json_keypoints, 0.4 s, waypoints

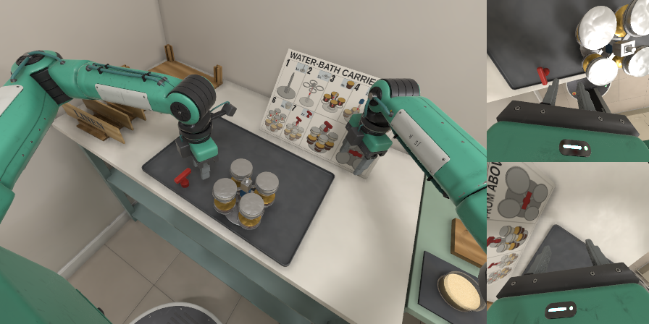R 743 -179 146, 0 0 -100, -71 -70 0, 71. L 477 137 152, 0 0 -100, -44 -90 0, 36. Base. Camera 216 -126 628, 55 30 -77, 54 -84 6
{"right": {"points": [742.9, -178.9, 265.6, 775.2, -146.9, 145.6, 710.2, -210.6, 145.6]}, "left": {"points": [477.7, 137.2, 272.4, 465.1, 112.2, 152.4, 489.7, 162.5, 152.4]}, "base": [0.0, 0.0, 0.000]}

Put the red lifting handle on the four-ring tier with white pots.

{"right": {"points": [742.6, -178.1, 265.5, 774.9, -146.1, 145.5, 709.9, -209.9, 145.5]}, "left": {"points": [478.3, 212.5, 227.2, 475.5, 184.7, 107.2, 481.9, 240.3, 107.2]}, "base": [0.1, 0.1, 0.000]}
